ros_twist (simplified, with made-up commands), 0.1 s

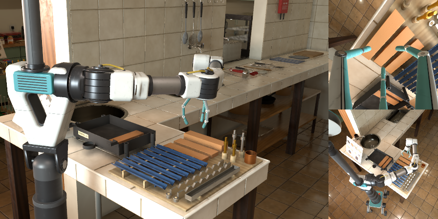R 579 -478 132, -1 0 -100, -95 30 1, 86, tips 0 -49 200, 43 25 200, -43 25 200. Base. Camera -1115 -669 743, 93 20 -31, 21 -98 2

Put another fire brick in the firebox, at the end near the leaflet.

twist: {linear: {x: 0.024, y: -0.071, z: -0.072}, angular: {x: 0.01, y: -0.03, z: -0.38}}
gripper: {position: 0.086}
thumb: {thumb_x: 0.000, thumb_y: 0.000, thumb_z: 0.000}
index: {index_x: 0.000, index_y: 0.000, index_z: 0.000}
middle: {middle_x: 0.000, middle_y: 0.000, middle_z: 0.000}
cmd_vel: {linear: {x: 0.000, y: 0.000}, angular: {z: 0.00}}
